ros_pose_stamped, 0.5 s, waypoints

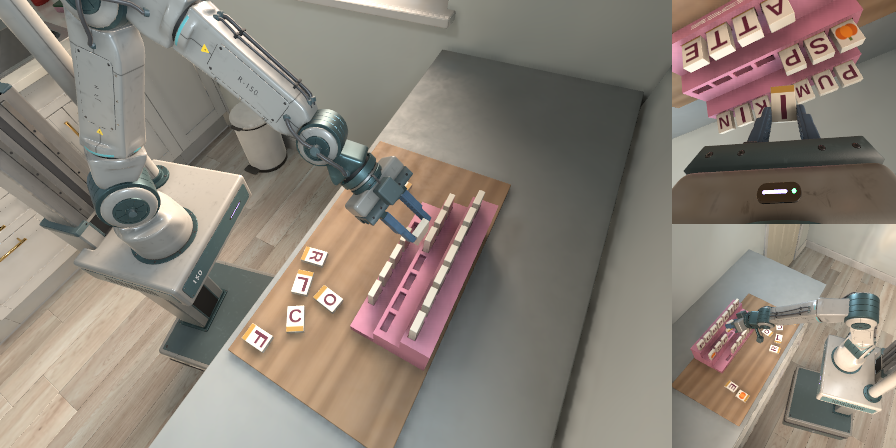R 644 67 188, 72 -13 -68, 39 89 25, 35. Base. Camera 670 -281 718, -26 50 -83, 95 30 -11
pose: {position: {x: 0.6440, y: 0.0667, z: 0.1882}, orientation: {x: 0.234, y: 0.886, z: 0.033, w: 0.398}}
gripper: {position: 0.0348}
base: {forward: 0.0000, left: 0.0000, turn_left: 0.000}

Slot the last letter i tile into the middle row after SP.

pose: {position: {x: 0.6504, y: 0.0577, z: 0.1338}, orientation: {x: 0.111, y: 0.900, z: -0.047, w: 0.419}}
gripper: {position: 0.0258}
base: {forward: 0.0000, left: 0.0000, turn_left: 0.001}
